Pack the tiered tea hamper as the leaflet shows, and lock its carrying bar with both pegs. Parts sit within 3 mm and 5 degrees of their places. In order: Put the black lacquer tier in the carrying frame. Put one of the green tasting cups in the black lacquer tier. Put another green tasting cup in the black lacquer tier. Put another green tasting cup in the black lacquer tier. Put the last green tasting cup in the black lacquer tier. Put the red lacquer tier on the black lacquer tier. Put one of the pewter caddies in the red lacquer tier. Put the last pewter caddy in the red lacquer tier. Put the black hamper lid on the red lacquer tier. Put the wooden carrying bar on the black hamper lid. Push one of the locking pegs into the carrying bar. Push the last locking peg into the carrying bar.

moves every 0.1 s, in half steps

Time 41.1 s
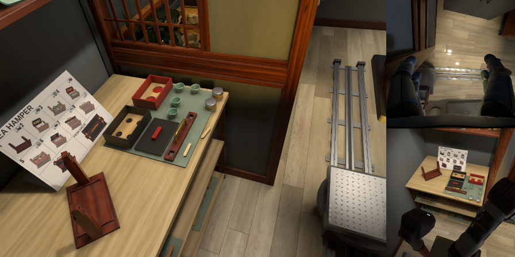C547 R601636529487597519521484596126t518426647i518574647m482574647r482426647e641500469

hold
R504502500
R520504502498504498500
R546510503494510496500
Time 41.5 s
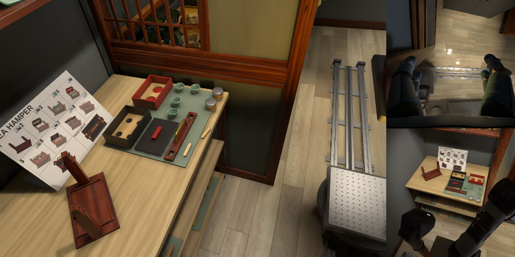C547 R604637529488598519523484596126t518426647i518574647m482574647r482426647e642500469

R574516502492516494500
R596522498488522494500
R612522492486526494500
R618524483486528492500
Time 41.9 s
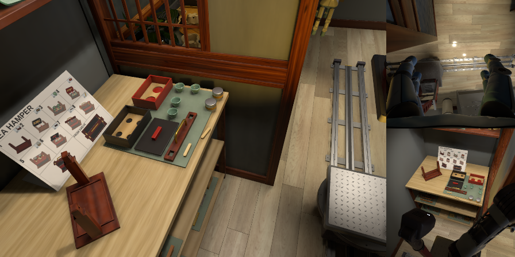C547 R626641528494599511539492592126t518426647i518574647m482574647r482426647e648500472

R611522476486528492500
R599518470484526492500
R581514470486522494500
R560510477490516496500
